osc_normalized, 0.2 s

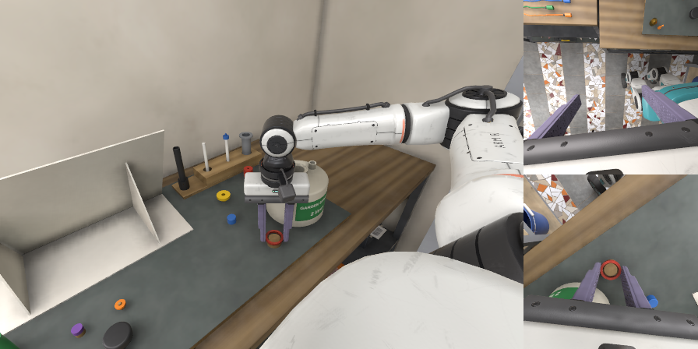R 358 -411 40, 0 0 -100, 78 62 0, 43. L 230 340 371, 0 0 -100, 0 -100 0, 128. Base. Head -51 35. Camera 125 -69 504, 51 -64 -57, -78 -62 0

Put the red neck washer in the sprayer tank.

[0.012, -0.032, 0.166, 0.000, -0.001, -0.084, 0.39, 0.000, 0.000, 0.000, 0.000, 0.000, 0.000, -1.00, 0.000, 0.000, 0.000, 0.000, 0.000]
